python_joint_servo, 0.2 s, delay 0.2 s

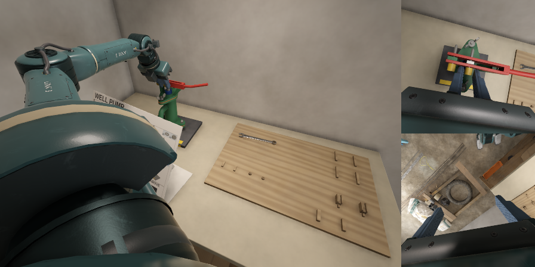R joints -4 119 19 109 122 -93 26, 357 -382 429, 0 0 -100, 0 100 0, 110. L joints 80 93 -85 63 -87 56 1, 391 758 255, 43 25 -87, 51 -86 0, 20. Torso joints 481. Base. Head 54 40. Camera 79 69 618, 45 62 -64, 81 -58 0
right.servo_j([-0.071, 2.080, 0.336, 1.898, 2.132, -1.622, 0.448])
right.gripper.move(0.110)
left.servo_j([1.400, 1.626, -1.489, 1.105, -1.527, 0.976, 0.013])
left.gripper.move(0.020)
torso.move(0.481)
base.move(0.000, 0.000, 0.000)
head.move(0.949, 0.700)

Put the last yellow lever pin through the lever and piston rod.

left.servo_j([1.405, 1.639, -1.479, 1.123, -1.536, 0.990, 0.019])
left.gripper.move(0.029)
head.move(0.947, 0.700)
